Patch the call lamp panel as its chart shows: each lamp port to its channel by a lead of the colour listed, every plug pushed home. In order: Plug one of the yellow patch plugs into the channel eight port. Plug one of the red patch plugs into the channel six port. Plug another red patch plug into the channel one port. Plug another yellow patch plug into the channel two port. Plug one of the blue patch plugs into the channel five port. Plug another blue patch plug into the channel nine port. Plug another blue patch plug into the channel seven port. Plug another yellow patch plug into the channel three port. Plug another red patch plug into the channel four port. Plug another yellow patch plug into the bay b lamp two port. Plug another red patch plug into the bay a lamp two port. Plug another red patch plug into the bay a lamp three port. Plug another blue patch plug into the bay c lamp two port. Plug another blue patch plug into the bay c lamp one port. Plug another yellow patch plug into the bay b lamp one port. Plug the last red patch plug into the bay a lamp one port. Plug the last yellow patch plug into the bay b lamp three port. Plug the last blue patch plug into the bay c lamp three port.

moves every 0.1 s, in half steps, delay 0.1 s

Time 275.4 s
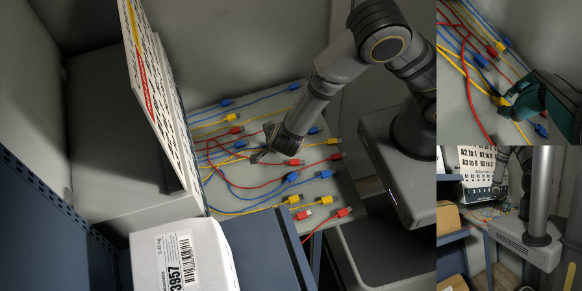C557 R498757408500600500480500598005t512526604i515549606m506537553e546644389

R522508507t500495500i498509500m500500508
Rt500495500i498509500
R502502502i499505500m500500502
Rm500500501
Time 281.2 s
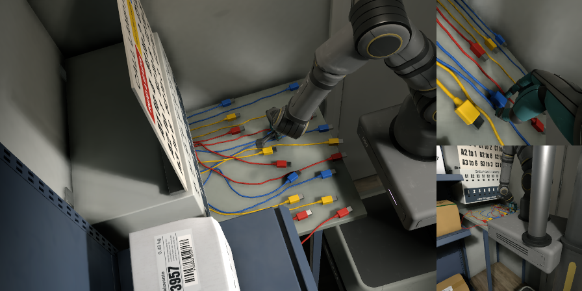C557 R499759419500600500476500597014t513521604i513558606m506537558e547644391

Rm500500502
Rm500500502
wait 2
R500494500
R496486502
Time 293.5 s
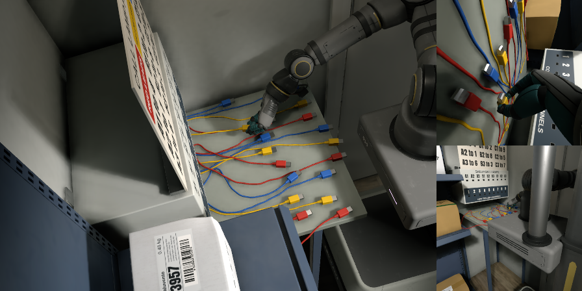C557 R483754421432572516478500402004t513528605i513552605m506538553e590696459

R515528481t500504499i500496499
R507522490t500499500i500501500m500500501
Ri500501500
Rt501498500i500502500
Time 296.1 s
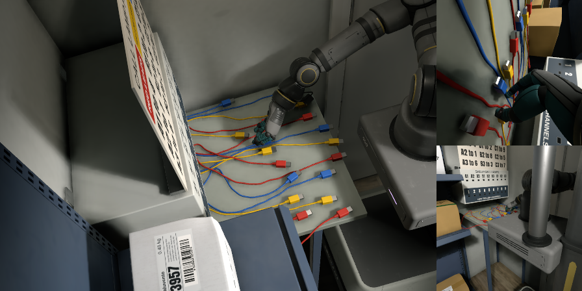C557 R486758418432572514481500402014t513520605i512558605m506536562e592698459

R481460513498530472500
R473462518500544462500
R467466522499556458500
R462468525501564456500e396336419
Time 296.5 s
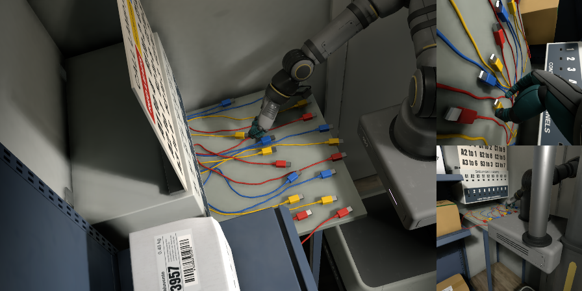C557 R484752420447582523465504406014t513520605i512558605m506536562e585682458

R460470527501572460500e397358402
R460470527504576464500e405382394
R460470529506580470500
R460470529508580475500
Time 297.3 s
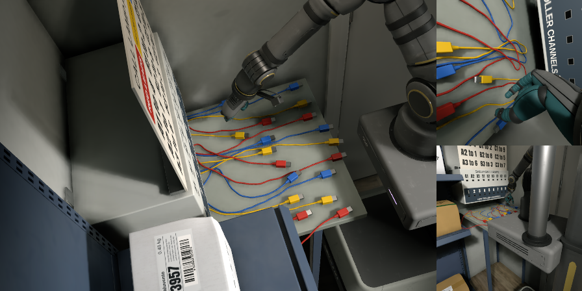C557 R474745430507589545412527461014t513520605i512558605m506536562e557649429

R464506534520582503500e433520454
R464514534523582509500e431530460
R466520534525580512500
R468522536527580518500
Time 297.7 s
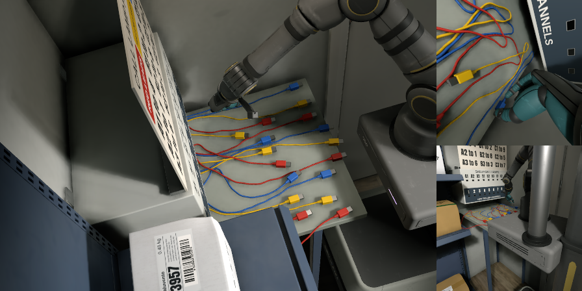C557 R469746435527585546404528505014t513520605i512558605m506536562e547651422

R470524536530576524500
R470522534532574528500
R472522532532566530500
R476520530530558530500
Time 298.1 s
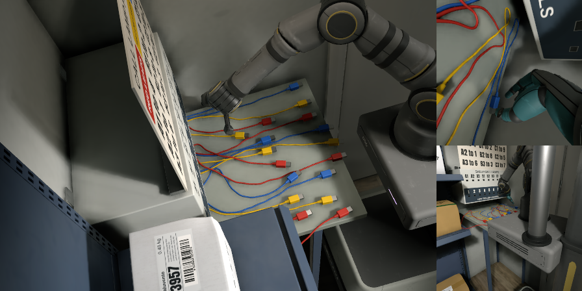C557 R465749441536582545413513547014t513520605i512558605m506536562e536658416

R481518523526544526500
R489514519521532521500
R493508510513520513500
hold
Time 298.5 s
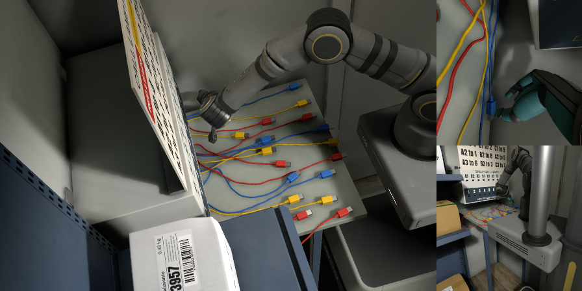C557 R462751445536581547426494567014t513520605i512558605m506536562e529666411

hold
hold
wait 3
R502500502
hold
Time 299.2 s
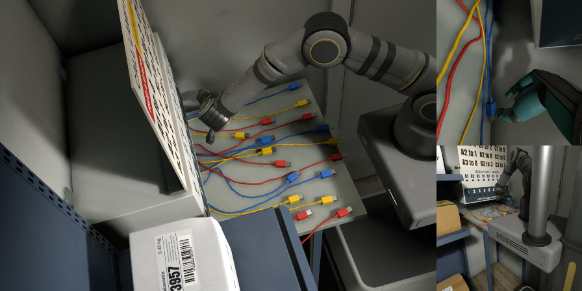C557 R461751445536581547429491569014t513520605i512558605m506536562e528668410

R502500502
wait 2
R504508506
R509516509
R515528517500502500500e499512514
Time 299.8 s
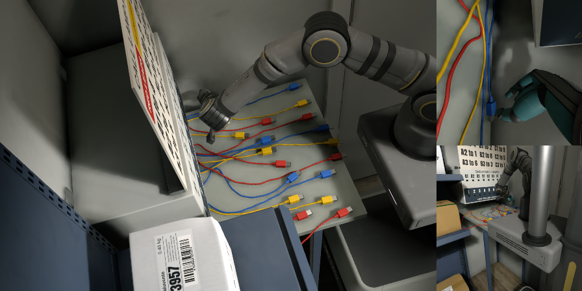C557 R462752445536581547428491569014t513520605i512558605m506536562e528668411

R517534521t500504500i500498500
R515534521t500506500i500496500
R513528517i500496500
R509518511t500506500i500495500
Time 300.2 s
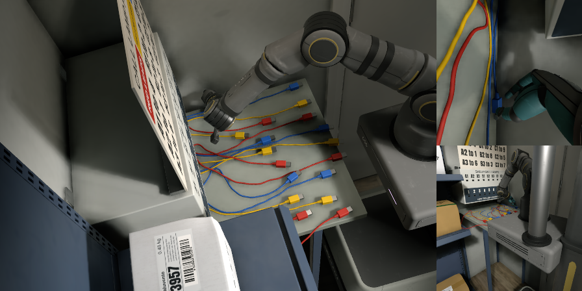C557 R464756448536581547429491570010t513523605i512557605m506536562e528669413

Rt500505500i501495500
Rt501504499i501496499
Rt501509497i502491497m500500498
Rt501513495i502487495m500500497
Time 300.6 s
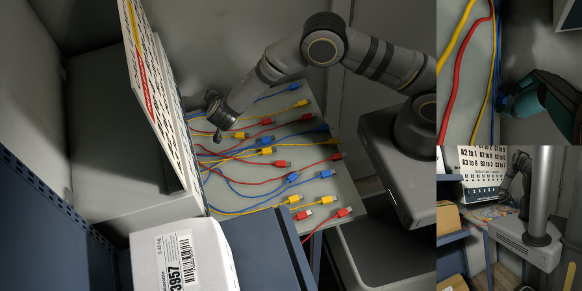C557 R465758449536581547429491570005t513527605i513554606m506536562e528670413

hold
Rt501513496m500500497
Rm500500497
R500498500t502513496
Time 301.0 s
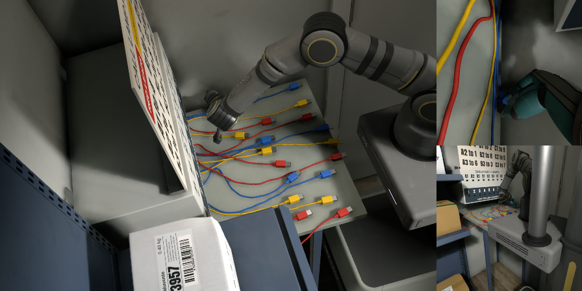C557 R465759449536581547429491570004t512528604i513553605m506536559e528670413

R504492500i502488496m500500497
R510482499500502500500
R528472496500508500500
R550468493500516500500m500500498
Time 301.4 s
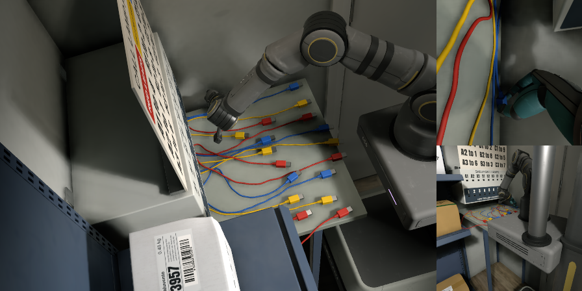C557 R466758449536581547429491570004t513528604i513552605m506536556e528669413

R580474493498530500500
R602484495498542500500
R606498497500546498500m500501499
R598508500502542498500t501510497i501491498e512484507
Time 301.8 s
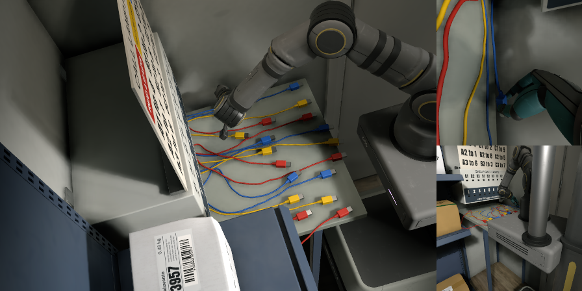C557 R476754448541581541438492578004t513528604i513553605m506536554e532663413

R574520499502530498500t500503499i500497499
R550526499t500499500i500501500m500499501
R528526498t500499500
R514518499t500498500i500502500
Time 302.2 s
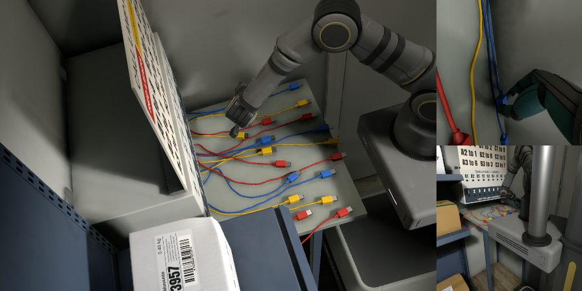C557 R489756448548581533454491588006t513527604i513554605m506537553e533661414

R506510500t500498500i500502500
Rt500497500i500503500
Rt500497500i500501500
Rt500496500m500500504
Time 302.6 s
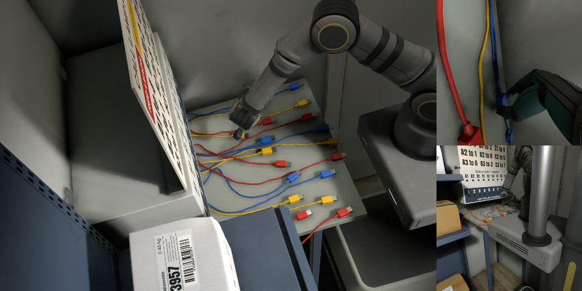C557 R491758447549581533455491589009t512525605i513556605m506536554e533662414

Ri500501500m500500505
Rm500500505
Rm499500504
Rm499501503
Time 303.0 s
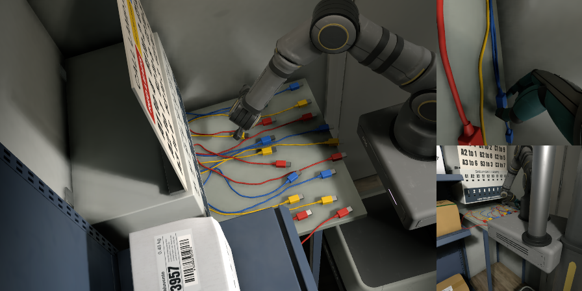C557 R491759447549581533455491589013t512521605i513557605m506536559e533662414

Rm500500502
hold
Rm500500501
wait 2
R500492500
R498484498500502502500
R493472492498504506500
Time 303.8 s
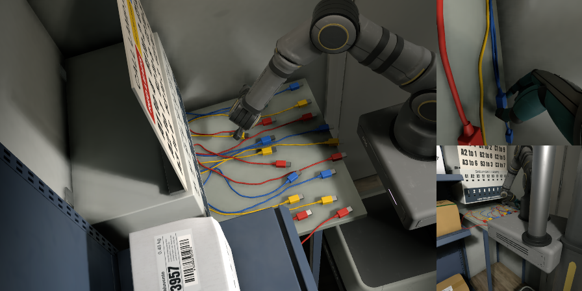C557 R491758447549581533455491589014t512521604i513558605m505536562e533662414

R489460483497510514500
R480450467494518526500
R471444454490528537500
R462448440485536545500
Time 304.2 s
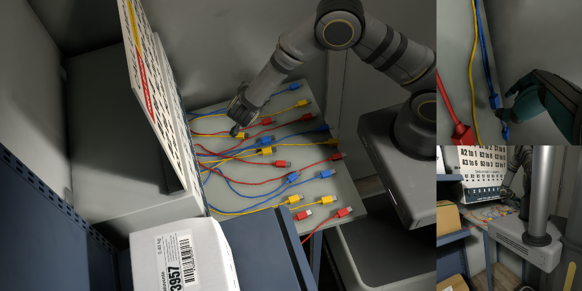C557 R489753445545584530459490591014t512521604i513558605m505536562e535658413

R455456431483544551500
R451474425481548553500e503492490
R449492423481550551500e493504490
R453508427483548547500e485514491
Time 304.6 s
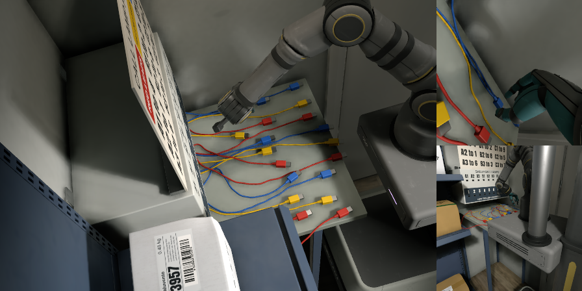C557 R482746435526595515482490598014t512521605i513558605m505536562e538654410

R458518435485542541500
R469518448488534531500
R478514463491524521500
R487508479495514512500
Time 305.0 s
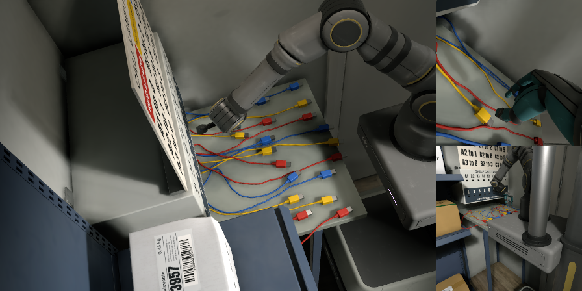C557 R475748424505600503508497600014t512521605i513558605m505536562e535656409

hold
hold
hold
hold
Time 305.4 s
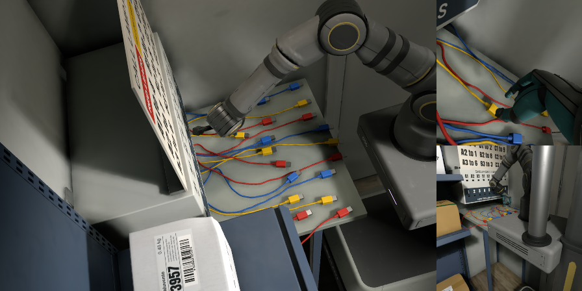C557 R473749421500600500514500599014t512521605i513558605m505536562e534657408

R502510498
R504522496
R506536494500498500500
R504544494t500503500i500499500
R504542496t500505500i500496500
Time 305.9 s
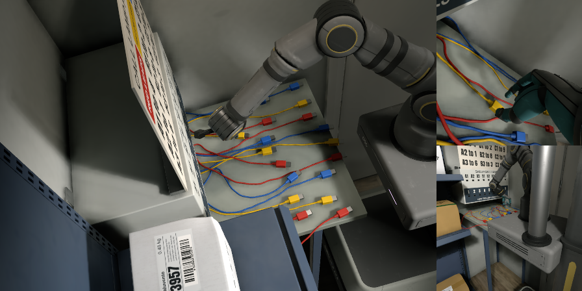C557 R474753420500600500514500599014t512521605i513558605m505536562e534658408

R502534500t500505500
R500522500t500505500i500496500
Rt500504500i500496500
Rt500504500i500496500
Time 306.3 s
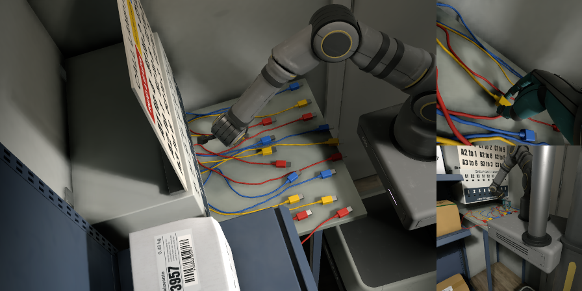C557 R474758420500600500513500599006t513527605i513554605m505536562e532661408

R500502500t500501500i499500500
Rt501505498i501495498
Rt501510497i502490497m500500498
Rt501513496i502487496m500500497
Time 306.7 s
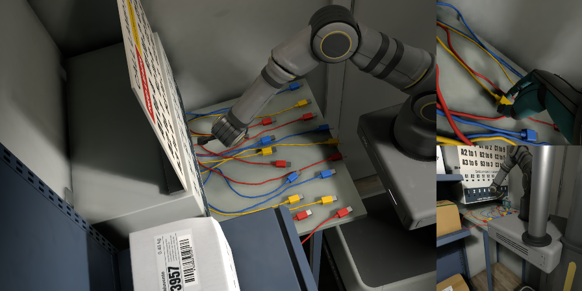C557 R474759420500600500513500599004t513528604i513553605m505536562e531661407

Rt501512496
R502498500t501513496m500500497
R508494501500498500500i502488496
R518490503500496500500m500500497
R539488508500488500500
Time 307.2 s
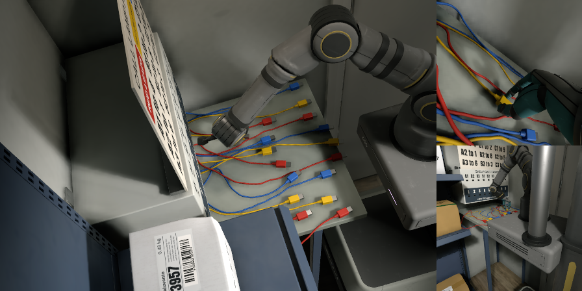C557 R474758420500600500513500599003t513529604i513552605m505537558e532661407

R557490512500482500500t501509497i502491497e539454512
R563498514500480500500t500503499i500497499m500500501
R557506512500484500500t500499500i500501500
R539510508t500499500
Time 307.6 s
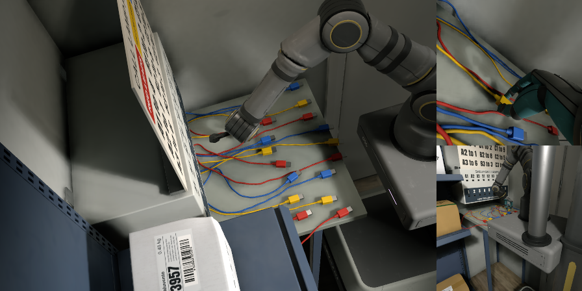C557 R481757421499600500505500600003t513528604i513553605m505536556e536655409

R522508505t500498500i500502500
R510506501500498498500t500498500i500502500
Rt500494500i500504500m500500501
Rm500500502
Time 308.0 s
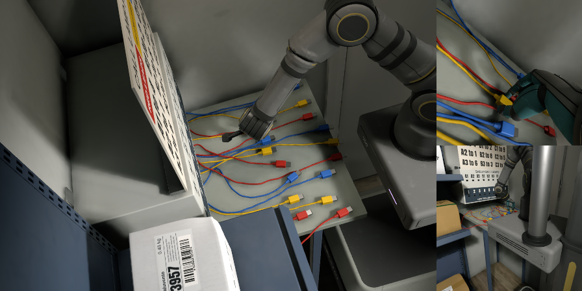C557 R486758422499600501501500600007t513526604i513555605m505537558e539653409

R498500500500500496500i499501500
R494498500499500488500t500498500m500500502
R488496501500500474500m500500502
R480494499501500458500
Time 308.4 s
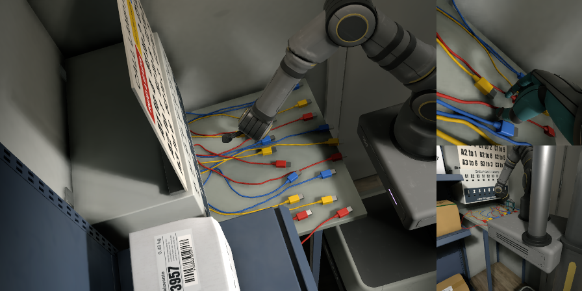C557 R486759422502600500501500600013t512521604i513558605m505536559e538653409

R474492500500500446500m500500502
R476494498499500448500
R484496499497500456500
R492498499498500472500
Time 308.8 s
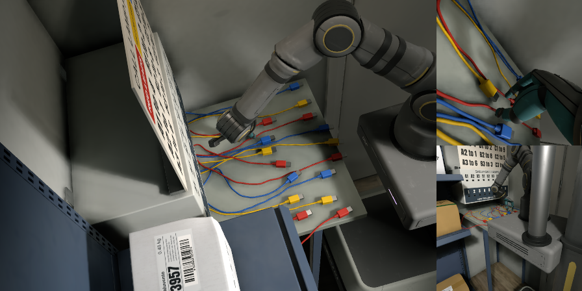C557 R484758422526597501501499600013t512521604i512558605m505536562e532661409

hold
hold
R498498500
hold
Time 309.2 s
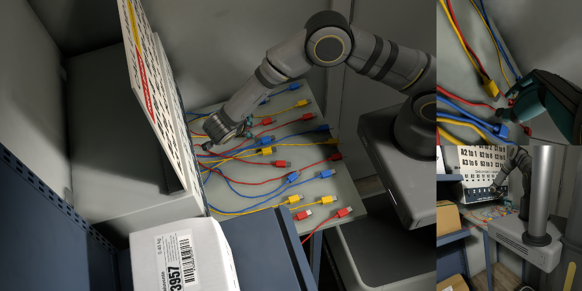C557 R483757422537593500501500600013t512521604i512558605m505536562e529665409

hold
R498492500500500502500
R496482500500500506500
R490468501501500516500
R484458499500502530500e530458506
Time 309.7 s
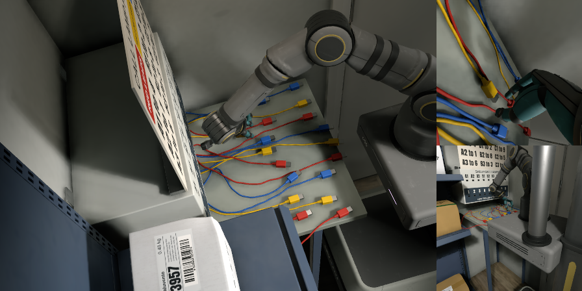C557 R482756422536593500501500600013t512521604i512558605m505536562e529665409

R474460500501502544500
R468466498499502552500
R468478498499500548500
R472488498499500540500
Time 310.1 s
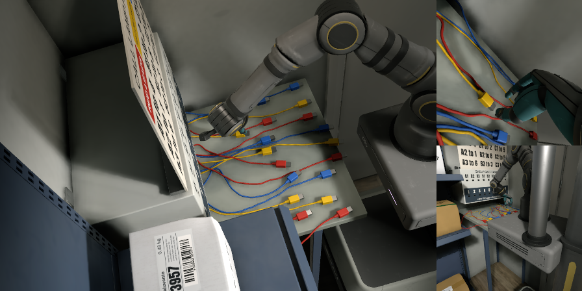C557 R478750422514599500502500600013t512521604i512558605m505536562e534658409

R482496499
hold
R496500500500500506500
hold
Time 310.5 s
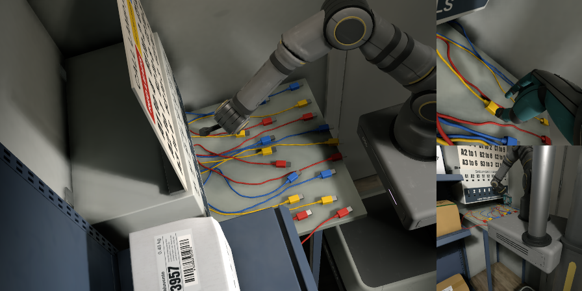C557 R474749422501600500502500600013t512521604i512558605m505536562e537654408

hold
hold
R500510500
R500522500
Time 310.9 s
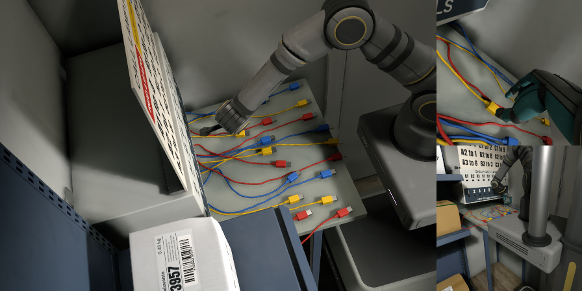C557 R474749422500600500502500600013t512521604i512558605m505536562e537654408

R500538500500498500500
R500546500t500503500i500497500
R500546500t500505500i500495500
R502538500t500505500
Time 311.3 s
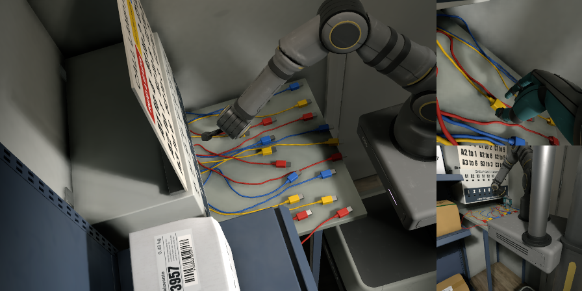C557 R474755422500600500501500600011t513522604i512556605m505536562e535656408

R500524500t500504500i501495500
Rt500504500i501495500
Rt500504500i500499500
Rt500504499i500495499
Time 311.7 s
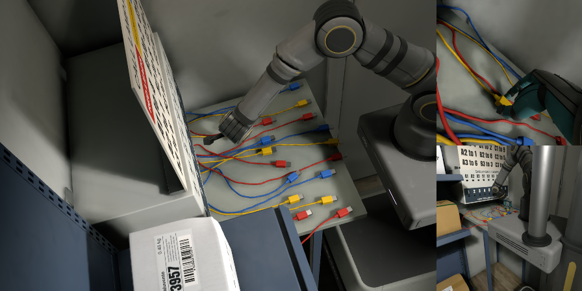C557 R475759422500600500501500600005t513526605i513552606m505536562e533659408

Rt501510497i502489497m500500498
Rt502515495i503484495m500500497
hold
Rm500500497
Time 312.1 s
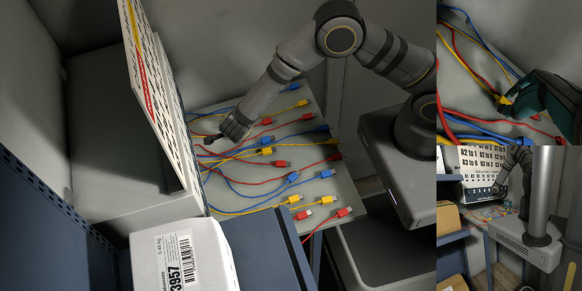C557 R475759422500600500501500600003t513528604i513551606m505536560e533659408

R500500500
R506496502500498500500m500500497
R518492505500496500500
R537492510500490500500e525472510
R553494517500488500500m500500498
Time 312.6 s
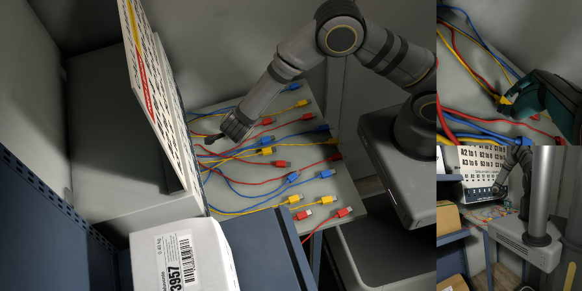C557 R475758422500600500500500600003t513528604i514551606m506536556e534658408

R549502515500488498500t501509497i501490496m499500500
R539508512500492498500t500500499i499500499m500501503
Rt500494500i499506500m500500504
Rt500493500i499507500
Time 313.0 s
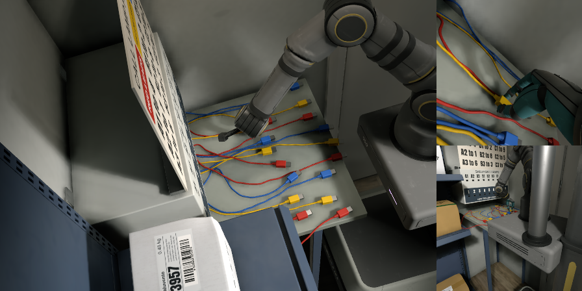C557 R483758424500600500494500600004t513527604i514551605m505537556e538653410

Rt500493500i499507500m500500502
R500500500500500498500t500497500m500500502
R496498500499500490500i499504500
R492496499501500480500i500502500m500500502
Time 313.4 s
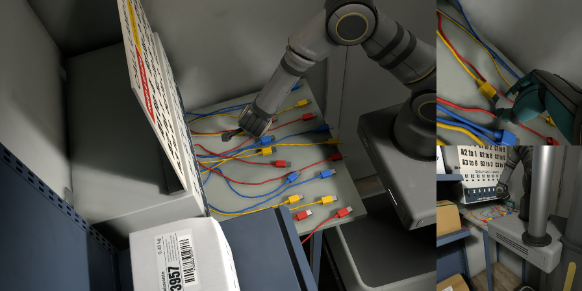C557 R484759424500600500493500600015t513520604i513559605m505537560e539653410

R482494499504500462500i500501500m500500502
R476492498505500448500i500498500
R476492496504500444500
R482494495501500452500i500498500
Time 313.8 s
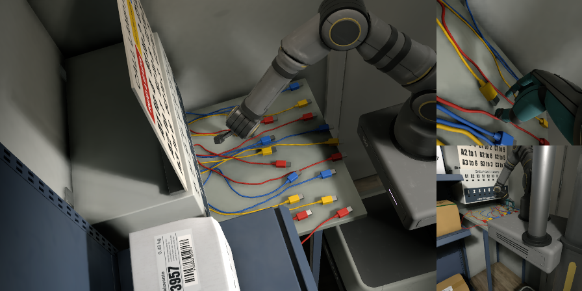C557 R482758424516599502493499600016t513520604i512560605m505536562e535658410

R490496497500500468500
hold
hold
hold
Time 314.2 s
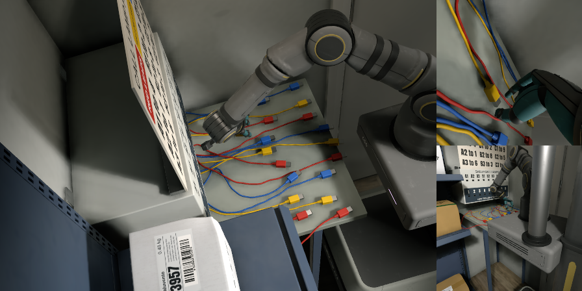C557 R481757424537593502493500600015t513520604i513559605m505536562e529665409

hold
hold
hold
hold
R498498502
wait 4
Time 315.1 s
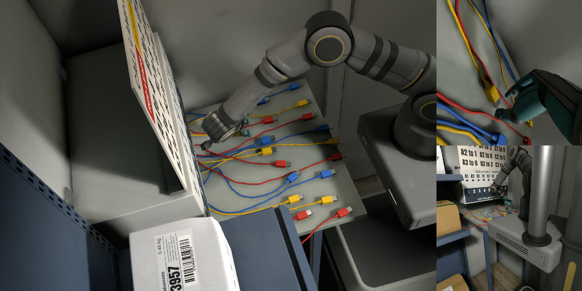C557 R480757424537593502493500600015t513520604i513558605m505536562e529665409

R498492500500500502500
R498482498500502506500
R494470498501504518500
R488462497500508530500
R482462495501512544500e534452504
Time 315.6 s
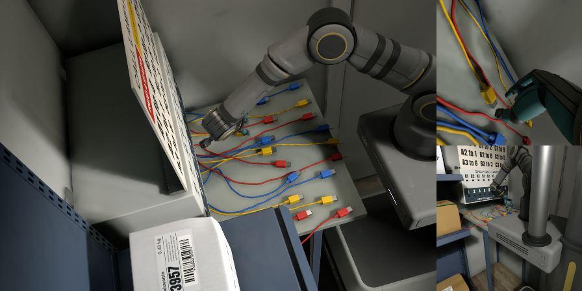C557 R480754424533594502494500600015t513520604i513558605m505536562e530664409

R478468493499514552500
R478478493499514548500
R480488495498512538500
R486496497498508524500
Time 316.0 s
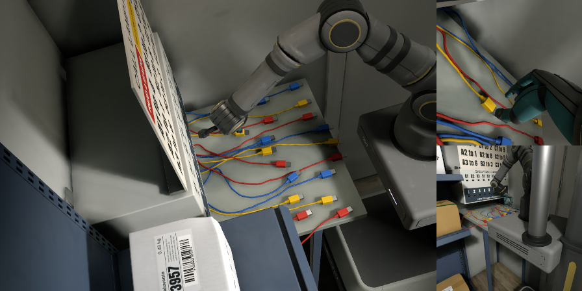C557 R476750423508600501502499600015t513520604i513558605m505536562e535656409

hold
hold
hold
hold
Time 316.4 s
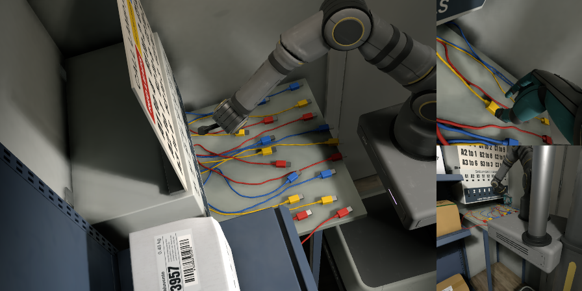C557 R474749422500600500504500600015t513520604i513558605m505536562e536655409

R500510500
R502520500
R502536500
R502544502t500502500i500497500
R500542502t500504500i500495500
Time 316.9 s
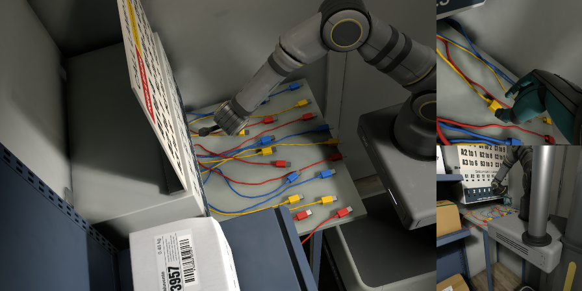C557 R474752422500600500504500600015t513520604i513558605m505536562e536656409

R500534500t500504500i500495500
R500522500t500504500i500494500
Rt500504500i501494500
Rt500504500i501494500
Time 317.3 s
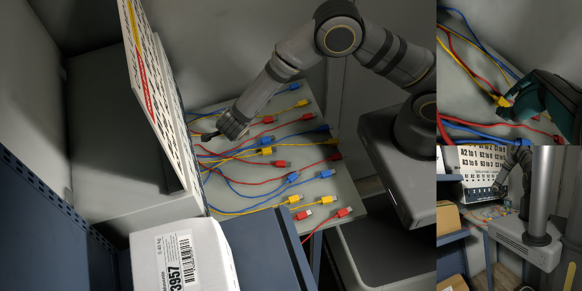C557 R474758422500600500504500600008t513524604i513553606m505537562e533659408

Rt500501500i500498499
Rt500505498i501494497m500500499
Rt501511497i502489496m500500497
Rt501513495i502487495
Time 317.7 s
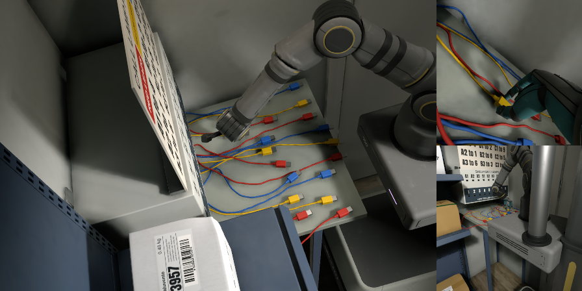C557 R474758423500600500504500600005t513525604i513550605m505537562e533659408

Rt501513496m500500497
R500498500m500500497
R506494500
R516490501m500500497
